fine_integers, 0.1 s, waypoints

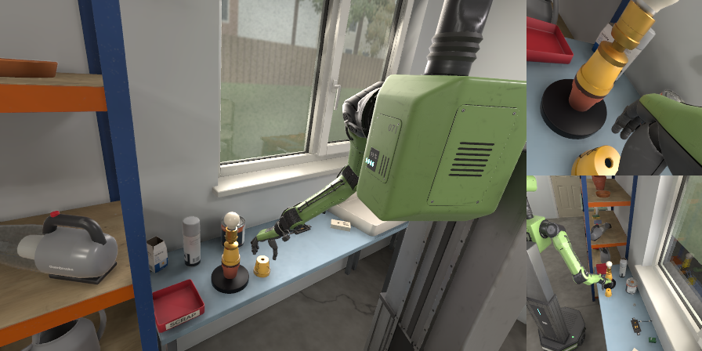R 239 -468 110, -3 -3 -100, 88 -48 -1, 71, tips 15 4 124, 21 90 125, 4 90 125, -12 90 121. Base. Camera 392 416 812, -13 -92 -36, -99 11 7
23854,-46817,11019,26942,15976,-602,7087,1498,384,12439,2115,8980,12521,412,8962,12507,-1234,9029,12145,0,0,0

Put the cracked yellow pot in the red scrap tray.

24049,-48832,9736,27854,14606,-13,7092,1512,348,12437,2119,8962,12522,364,8974,12502,-1231,9046,12145,4,0,3
